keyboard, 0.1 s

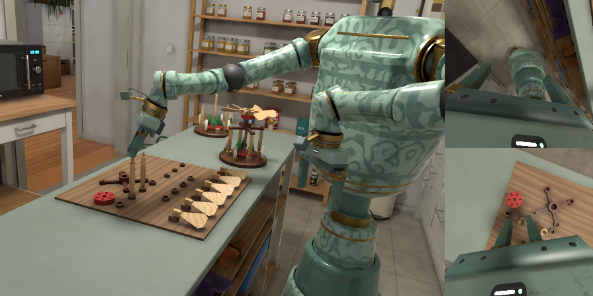R -220 348 987, -40 91 -9, -25 -1 97, 29. L 255 344 796, 1 100 0, -40 0 92, 110. Base. Camera 504, 3 30 95, 100 -10 0

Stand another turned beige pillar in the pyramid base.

R> f8
